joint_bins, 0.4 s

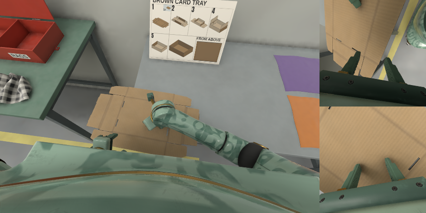R joints 29 7 -70 96 46 -95 54, 343 66 797, 24 24 -94, 72 -70 0, 60. L joints -32 40 -36 142 3 -85 -9, 206 205 840, 51 0 -86, -86 -1 -51, 60. Torso joints 383. Base. Head 7 63. Camera 113 7 1400, 45 5 -89, 12 -99 0

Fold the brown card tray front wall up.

124 123 125 128 123 124 134 139 128 128 128 128 128 128 128 139 128 128 128 128 128 128
